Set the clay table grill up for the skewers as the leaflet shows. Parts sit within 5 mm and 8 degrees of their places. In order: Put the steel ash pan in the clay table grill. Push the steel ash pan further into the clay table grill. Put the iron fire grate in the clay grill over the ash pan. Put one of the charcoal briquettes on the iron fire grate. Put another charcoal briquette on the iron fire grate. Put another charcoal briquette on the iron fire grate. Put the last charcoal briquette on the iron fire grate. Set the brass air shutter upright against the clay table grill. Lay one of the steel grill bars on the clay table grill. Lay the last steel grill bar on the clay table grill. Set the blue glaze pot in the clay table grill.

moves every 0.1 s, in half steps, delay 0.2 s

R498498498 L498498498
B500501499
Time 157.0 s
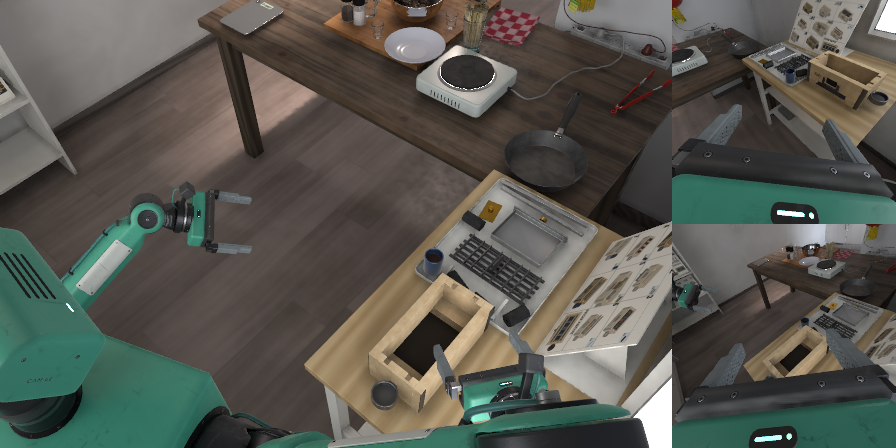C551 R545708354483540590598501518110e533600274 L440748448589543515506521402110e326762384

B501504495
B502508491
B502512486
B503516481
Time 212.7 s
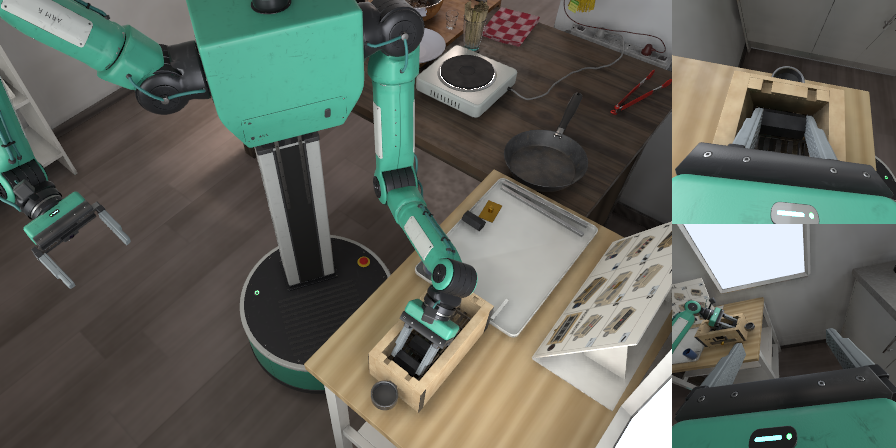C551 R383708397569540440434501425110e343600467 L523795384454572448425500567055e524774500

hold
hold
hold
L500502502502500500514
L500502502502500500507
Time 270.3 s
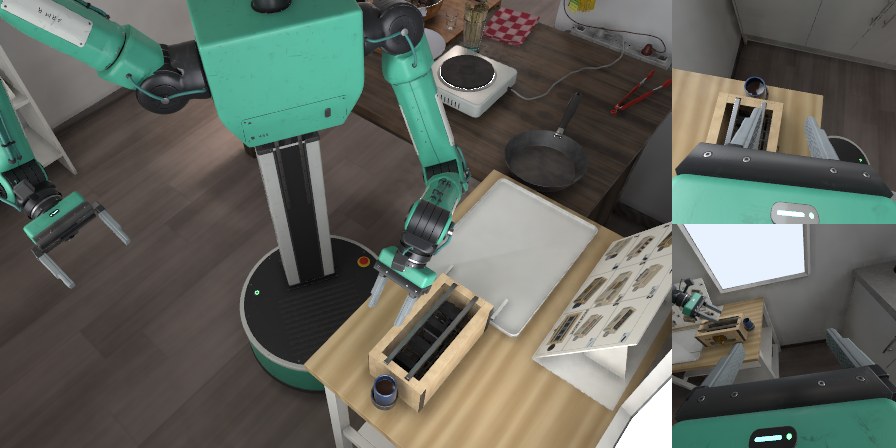C551 R383708397569540440434501425110e343600467 L512762397460580454425500566058e555768498

hold
hold
hold
hold
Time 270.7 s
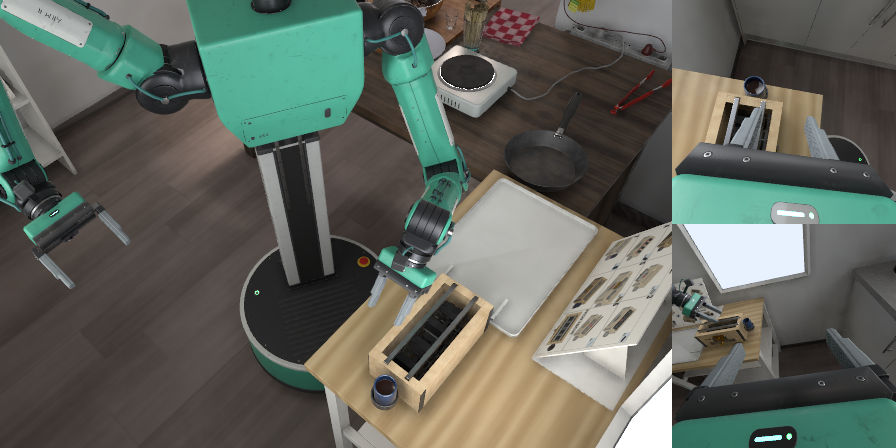C551 R383708397569540440434501425110e343600467 L511762397460580455425500566058e555768498

hold
hold
hold
hold
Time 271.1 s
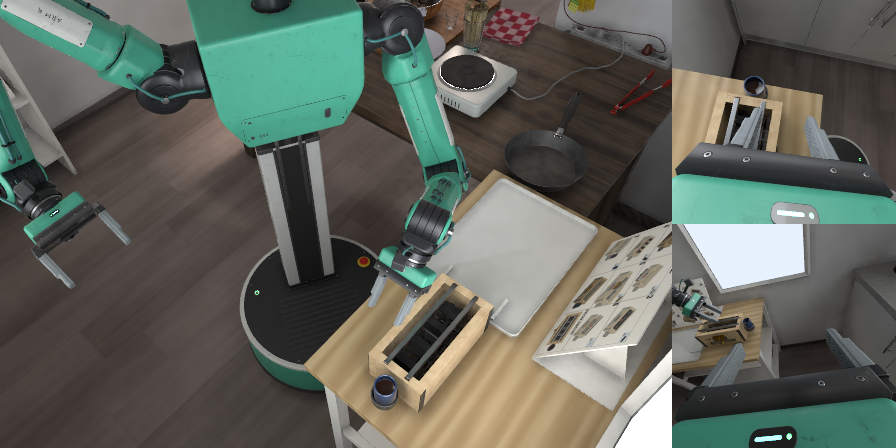C551 R383708397569540440434501425110e343600467 L511762397460580455425500566058e555768498

hold
hold
hold
hold
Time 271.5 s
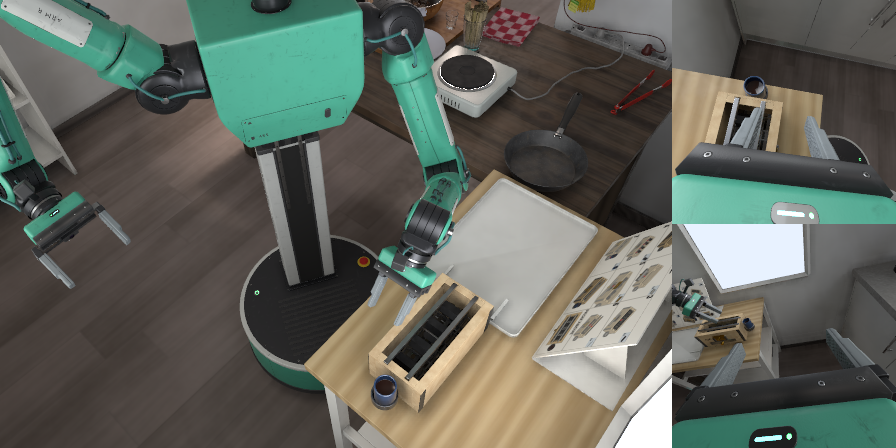C551 R383708397569540440434501425110e343600467 L511762397460580455425500566058e555768498

done
